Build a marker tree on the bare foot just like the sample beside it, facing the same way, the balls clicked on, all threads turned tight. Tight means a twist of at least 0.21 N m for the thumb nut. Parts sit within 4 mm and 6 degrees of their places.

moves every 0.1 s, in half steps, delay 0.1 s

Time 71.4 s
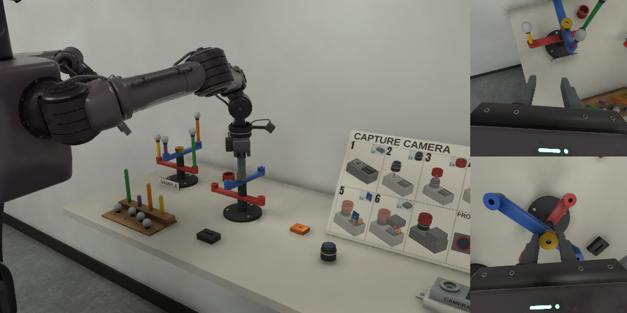C519 R502629572500600500485500401031e485539502 L406606626545585529554500416042e301543599

R500500496500610500500e497504506
R500500496500610500500e497504506
R500500496500608500500e497504506
R500500496500608500500e497504506
R500500496500610500500e495500507
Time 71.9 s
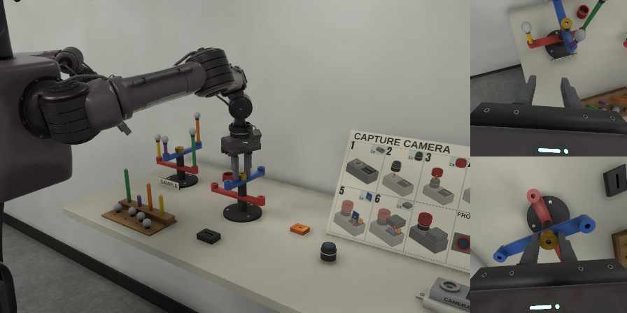C519 R502629572500600500411500454031e485539501 L406606626545585529554500416042e301542599

R500500496500610500500
R500500496500608500500e497506506
R500500496500608500500e495498507
R500500496500608500511e497504506
R500500496500608500500
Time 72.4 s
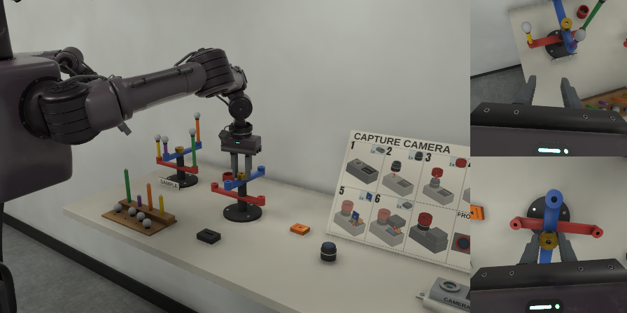C519 R502629572500600500422500562031e486539501 L406606626545585529554500416042e301542599

R500500496500594500500
R500500496500516500500e494502510
R498498496500434500500
R496496497500398500500
R496498497500392500500e488478511
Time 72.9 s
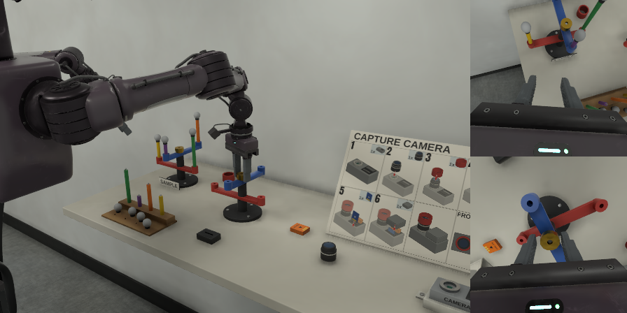C519 R502629571500600500431500573042e486539501 L406606625545585529554500416042e301543599

R499498498501390502500
R501498497501390502500
R499498498502392499500
R498498496502392499500e493494508
R498498496500392500500e496506509
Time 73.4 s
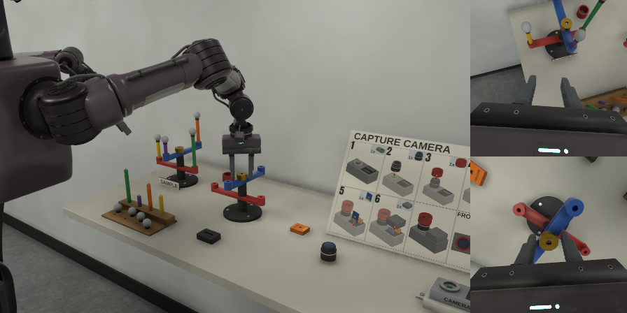C519 R502629572499600500403500477042e484533502 L406606626545585529554500416042e301543599

R500500496500392500500
R500500496500390500500e494502510
R498498496500392500500e496508509
R498500496500392500500e497508506
R501500497502392499500e497504506
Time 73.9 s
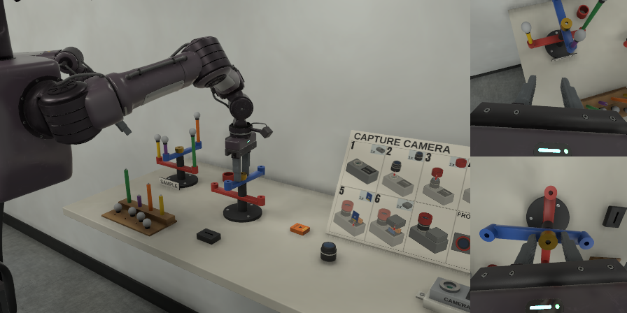C519 R502629571499600499471499404042e483534503 L406606626545585529554500416042e301543599

R501498497500392500500e497506506
R500498496500390500500
R498500496500390500500e497506506
R499498498500392500500
R500498496501392502500e497502506
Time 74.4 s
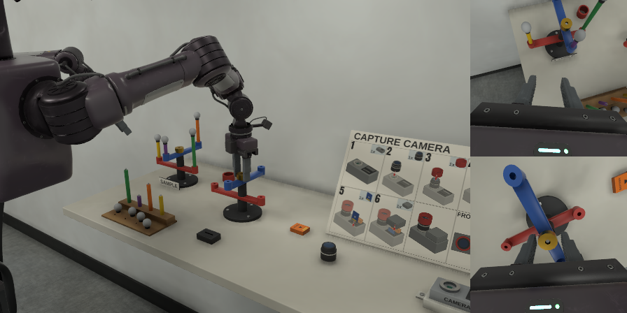C519 R502629571500600499568499427042e483533503 L406606625545585529554500416042e301543599

R499498498501390502500e498508505
R498500496500392500500e498510505
R498500496502392499500e497502506
R501498497502392499500e497502506
R501498497500392500500e497506506
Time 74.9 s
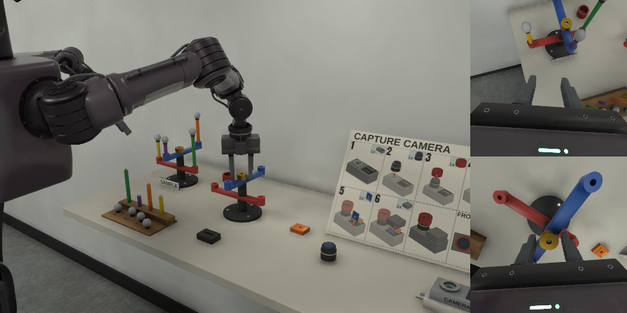C519 R502629571500600500599500512042e483533502 L406606626545585529554500416042e301542599

R500498496500392500500e497504506
R500498496500390500460e497502506
R500498496500390500460
R498500496500400500460
R497498499500438500500
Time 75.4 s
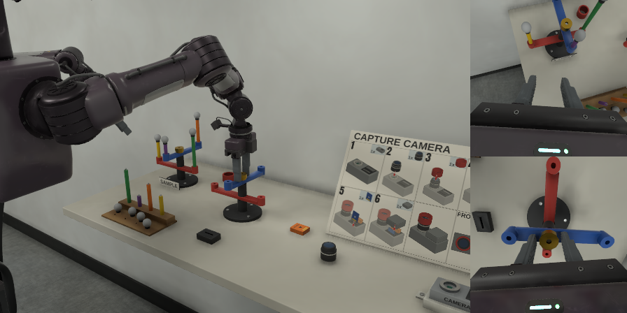C519 R502629571500600500530500595039e483531502 L406606626545585529554500416042e301542599

R498498496500478500467
hold
hold
hold
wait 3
R498498496500546500500
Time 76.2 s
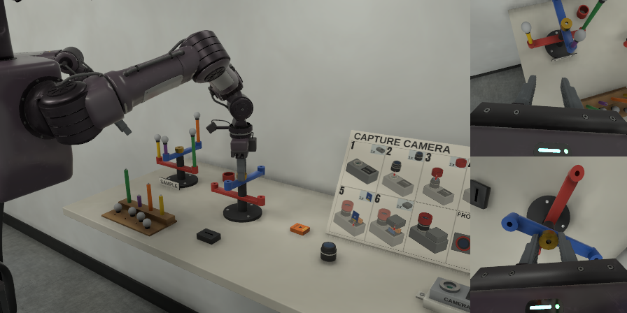C519 R502629572501600500512499599031e482530503 L406606626545585529554500416042e301542599

R498498496500590500500
R498498496501604502500
R498498496501604502500
R498498496500604500500
R498498496500604500500
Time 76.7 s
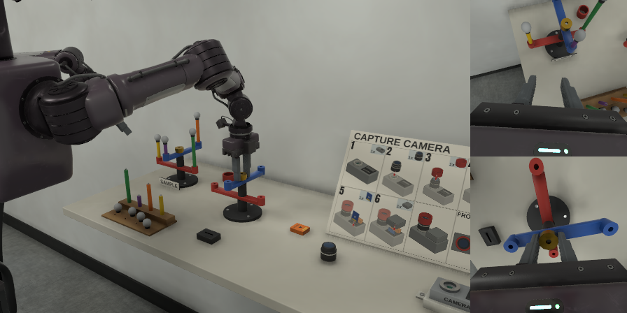C519 R502629571501600500582499558031e485537501 L406606625545585529554500416042e301542599

R498498496500604500500
R498498496500604500500e496510509
R498498496500602500500
R498498496500602500500e494504510
R500498496500604500500e492496511
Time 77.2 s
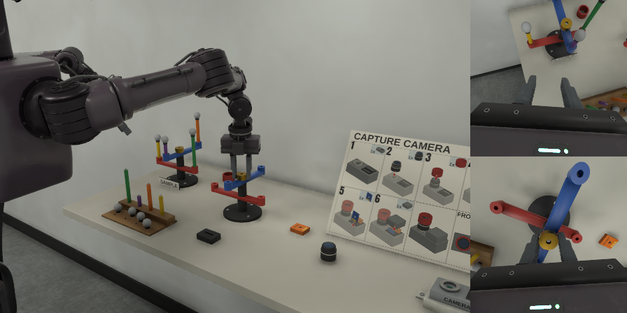C519 R502629571500600500593500463031e485539501 L406606625545585529554500416042e301543599

R500498496500604500500
R500498496500604500500e494502510
R500498496500604500500
R500498496500604500500e497504506
R500498496500604500500e494500510
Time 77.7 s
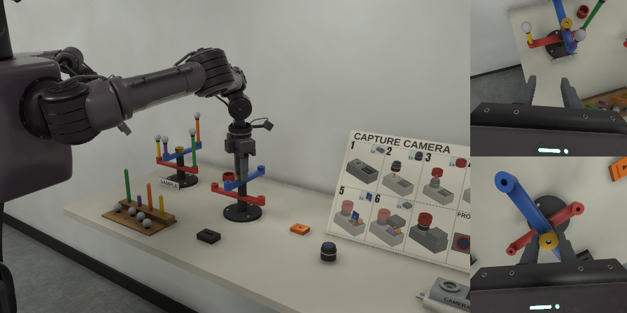C519 R502629572500600500519500402031e485539501 L406606626545585529554500416042e301542599

R500498496500604500500e495500507
R500498496500604500500e495500507
R500498496500604500500
R500498496500604500500e497506506
R500498496500604500500e495500507
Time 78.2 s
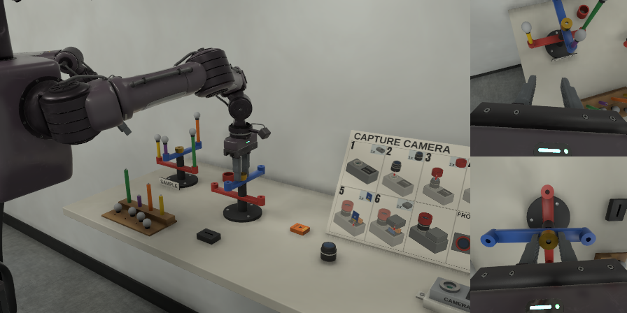C519 R502629572499600500428500430031e486539501 L406606626545585529554500416042e301543599

R499498494500604500500e497504506
R499498494500604500500e497502506
R499498494500604500500
R499498494500604500500e494500510
R499498494500596500500
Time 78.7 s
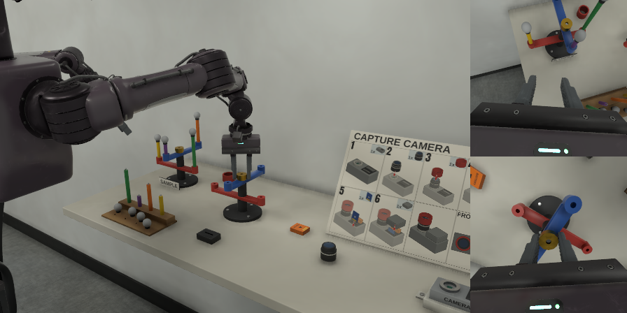C519 R502629572500600501403500522031e486539501 L406606626545585529554500416042e301543599

R500498496500560500500
R501500497501522502500
hold
hold
R501500497500538500500e492496511
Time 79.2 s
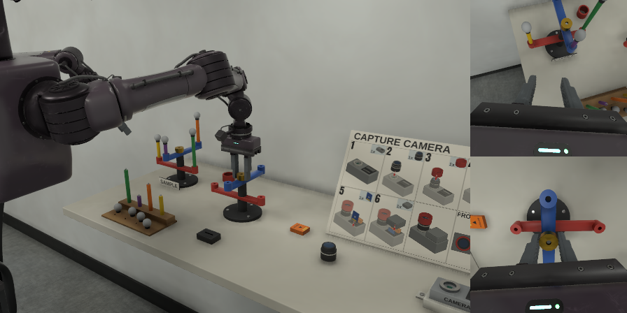C519 R502629571500600500417500555031e486540501 L406606626545585529554500416042e301543599

R501500497500576500512
R501500497500590500500
R500500496500578500500
R500500496501508502500e497500504
R498498496501434502500e491482509
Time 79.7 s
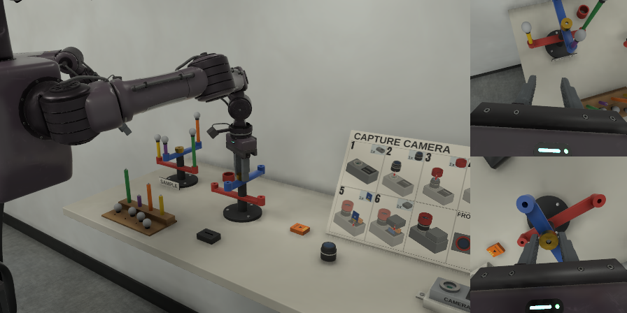C519 R502629571500600500460500592043e486541501 L406606626545585529554500416042e301543599

R496496497500400500500
R496498497500394500500
R498498496500394500500
R501498497502394499500e489482513
R500500496502396499500
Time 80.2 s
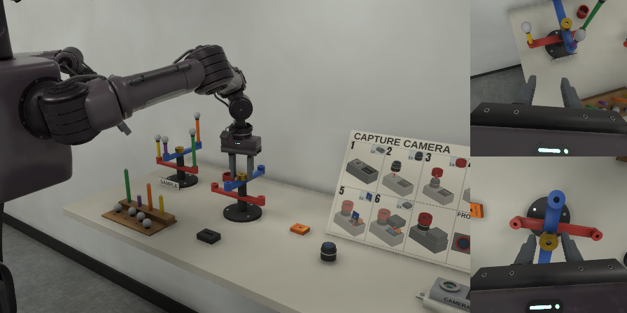C519 R502629571500600500402500521042e484535502 L406606626545585529554500416042e301542599

R498498496500396500500
R498498496500394500500e492500511
R499498498500394500460e496508509
R500500496500394500460e496508509
R500498496500402500460e496506509
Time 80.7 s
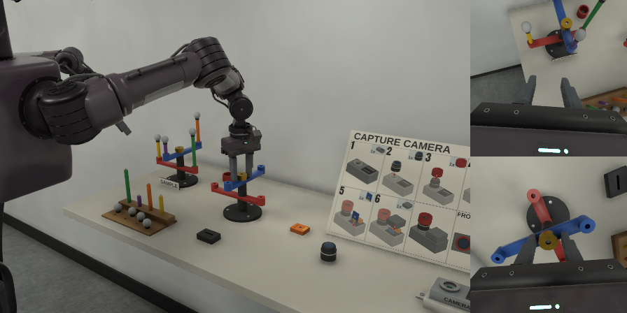C519 R502629571500600500430500428042e483534503 L406606626545585529554500416042e301543599

R500498496500440500500
R498500496500480500500
R498500496500496500468
hold
hold
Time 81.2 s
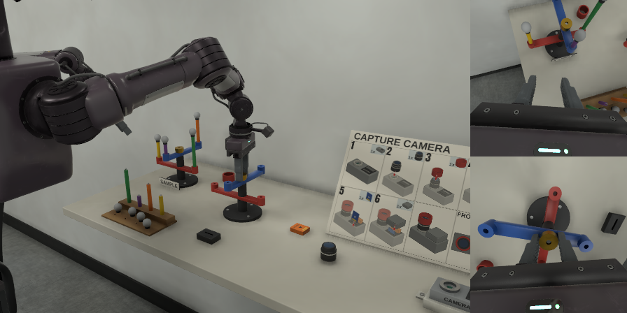C519 R502629571500600500461500408031e483534503 L406606625545585529554500416042e301542599

hold
R498500496500542500500
R498500496500584500500
R500500496500600500500
R500500496500600500500
R499500494500602500500
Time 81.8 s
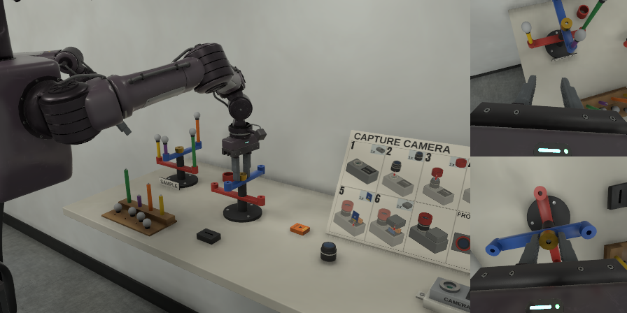C519 R502629572500600500417500444032e485538501 L406606626545585529554500416042e301542599

R499500494500594500500e497506506
R499500494501558502500
R498498496500522500500
hold
hold
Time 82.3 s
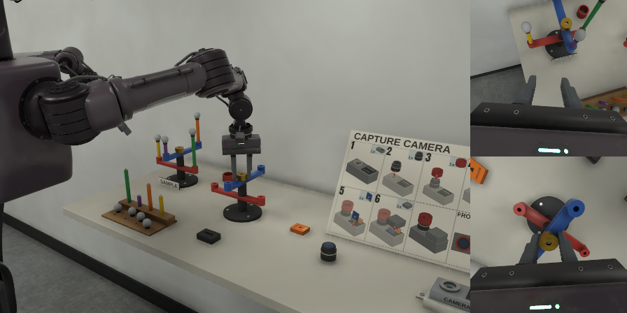C519 R502629571500600500400500495031e486539501 L406606625545585529554500416042e301543599

R499498498501500502511
hold
hold
R499498498500500500500
R500496496 L500498496500500500486
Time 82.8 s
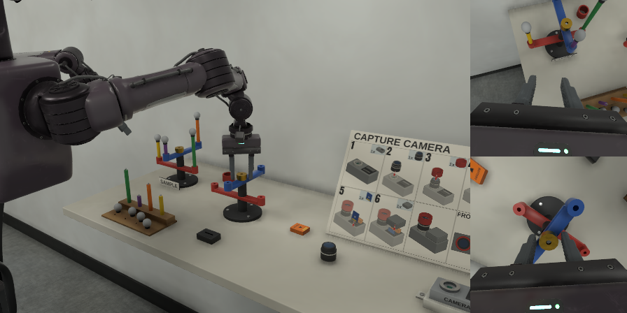C519 R502629571499600500400499495042e485539501 L406606626545585529554500416042e301543599

R499478494500498500500 L504494477
R501458493502492499500e496474497 L512490455
R502458487503482496500e497462490 L529494432502502499500
R506468481504472495500e502468483 L540500414
R507482480506466494500 L545508407501502497500
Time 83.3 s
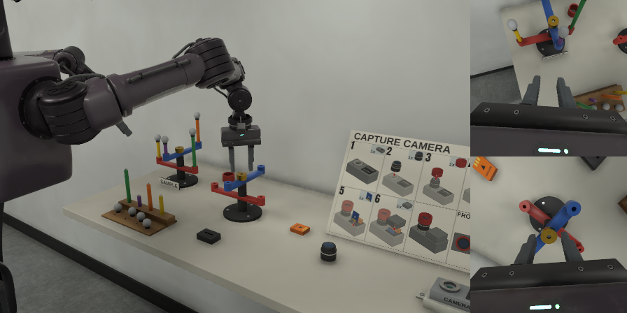C519 R503621569502600502402502482042e486532497 L411605612545584529553500415028e307541601

R509496479506464494500 L549510407501502497500
R507502480504464495500 L550512409502502499500
R508504482506464494500 L550512409502502499500e595488516
R506504481505464493500 L548514410501502497500e601488509
R505504479505462493500 L547518411e606492501
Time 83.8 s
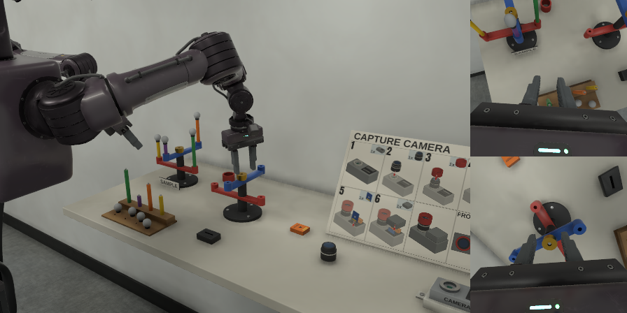C519 R505621565506599508414509450042e490529488 L425609587548583529551500414028e330538605

R505504479505462493500 L545526411500504500500e611502494
R505504479502464492500e510506476 L546532413501504497500e609508486
R505502484504464491500e510510476 L543542420
R504504482504464491500e509508475 L538554427
R506502481504464491500 L527560444500502500500
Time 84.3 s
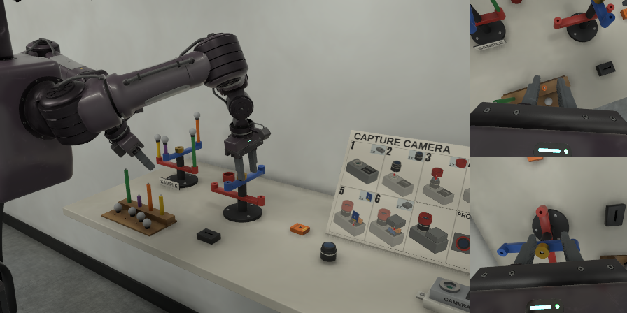C519 R507623560509598515438517423042e492530479 L438620564549582528550500413028e360541600

R504502482504464491500 L517560464
R502504483501464490500e509514475 L506550481
R502504483501464490500e509518475 L499534494
R504504482503464489500 L497516499
R506502481502466487500 L497504499
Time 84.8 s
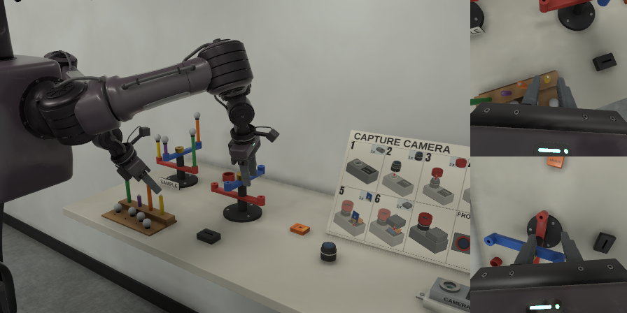C519 R509624555512597522471524408042e495532469 L440632559549582528549500413028e367548597

R503502480502466487500e505512472
R504502482502464487500e506518469
R504504482502464487500e504518475
R504504482501466486500e504520470
R504504482501466486500e503522473
